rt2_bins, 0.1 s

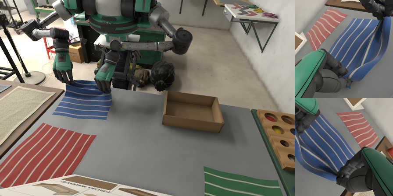R 465 -89 876, -3 -2 -100, 93 37 -4, 0, tips 15 38 125, 21 52 126, 5 49 127, -13 47 122, -28 49 109. L 453 75 844, -2 1 -100, -94 33 2, 0, tips 15 -39 126, 21 -53 126, 3 -51 127, -13 -47 122, -27 -49 109. Base. Camera 1071 385 1357, -76 -10 -65, -17 98 5

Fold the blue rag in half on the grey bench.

0 130 128 130 127 129 127 255 128 128 128 128 128 128 128 128 128 128 128 128 128 128 128 130 129 132 129 130 128 255 128 128 128 128 128 128 128 128 128 128 128 128 128 128 128 128 128 128
